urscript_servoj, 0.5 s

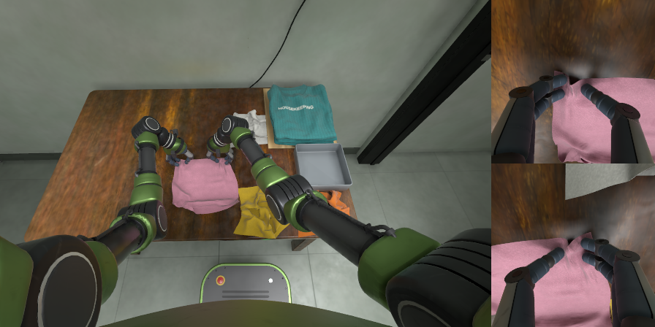R joints -26 35 47 38 -69 104, 599 105 17, 0 -2 -100, 4 -100 2, 23, tips 0 -21 145, 12 19 146, -12 20 146. L joints 14 22 68 38 -97 81, 591 278 17, 0 2 -100, 3 -100 -2, 21, tips 0 20 145, 12 -17 147, -12 -19 146. Torso joints 621. Base. Head 0 60. Camera 100 1 859, 50 0 -87, 0 -100 0
servoj([-0.4615, 0.6072, 0.8285, 0.6629, -1.1986, 1.8190]) # right
rq_move(208) # right
set_thumb([0.000, -0.021, 0.145]) # right
set_index([0.012, 0.019, 0.146]) # right
set_middle([-0.012, 0.020, 0.146]) # right
servoj([0.2383, 0.3910, 1.1823, 0.6704, -1.6969, 1.4085]) # left
rq_move(213) # left
set_thumb([0.000, 0.020, 0.145]) # left
set_index([0.012, -0.017, 0.147]) # left
set_middle([-0.012, -0.019, 0.146]) # left
set_torso([0.621])
set_base([0.000, 0.000, 0.0000])
set_head([-0.0007, 1.0493])

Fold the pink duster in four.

servoj([-0.4774, 0.6272, 0.7892, 0.6617, -1.1762, 1.8218]) # right
rq_move(238) # right
set_thumb([0.000, -0.013, 0.145]) # right
set_index([0.012, 0.010, 0.146]) # right
set_middle([-0.012, 0.012, 0.146]) # right
servoj([0.2217, 0.3891, 1.1827, 0.6702, -1.6855, 1.4219]) # left
rq_move(243) # left
set_thumb([0.000, 0.012, 0.145]) # left
set_index([0.012, -0.008, 0.146]) # left
set_middle([-0.012, -0.010, 0.146]) # left
set_base([0.000, 0.000, -0.0007])
set_head([0.0020, 1.0492])
